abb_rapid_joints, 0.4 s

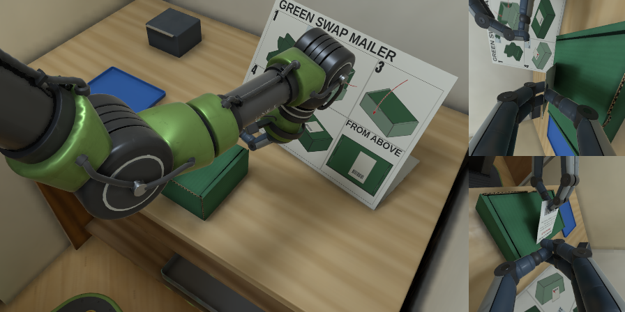R joints 2 23 66 10 -104 -94, 545 -111 167, -22 77 -61, 14 64 76, 0, tips 0 0 139, 12 -1 143, -12 -2 143. L joints -55 -2 90 -23 -78 69, 460 -40 145, 89 18 -43, -42 -8 -90, 0, tips 0 4 143, 12 -7 146, -12 -7 146. Torso joints 840. Base. Camera 164 -521 724, 45 48 -75, 73 -68 0
T_ROB_R: MoveAbsJ [1.7,22.6,66.5,10.0,-104.0,-93.7], vmax, fine, tool0;
T_ROB_R: g_MoveTo 0.0;
T_ROB_R: Set_thumb [0.0,-0.4,138.6];
T_ROB_R: Set_index [11.5,-1.3,143.1];
T_ROB_R: Set_middle [-11.5,-1.6,143.3];
T_ROB_L: MoveAbsJ [-54.6,-2.5,90.3,-23.1,-78.4,68.9], vmax, fine, tool0;
T_ROB_L: g_MoveTo 0.0;
T_ROB_L: Set_thumb [0.0,3.9,143.1];
T_ROB_L: Set_index [11.5,-6.6,146.1];
T_ROB_L: Set_middle [-11.5,-6.7,145.9];
Set_torso [840.1];
Set_base [0.0,0.0,0.0];

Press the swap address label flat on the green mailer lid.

T_ROB_R: MoveAbsJ [-4.8,21.2,60.9,12.0,-98.4,-81.7], vmax, fine, tool0;
T_ROB_R: Set_thumb [0.0,-7.8,142.7];
T_ROB_R: Set_index [11.5,3.5,146.3];
T_ROB_R: Set_middle [-11.5,3.2,146.5];
T_ROB_L: MoveAbsJ [-54.9,-2.3,87.6,-18.6,-77.6,69.0], vmax, fine, tool0;
T_ROB_L: Set_thumb [0.0,-19.6,128.5];
T_ROB_L: Set_index [11.5,20.2,129.8];
T_ROB_L: Set_middle [-11.5,18.2,130.9];
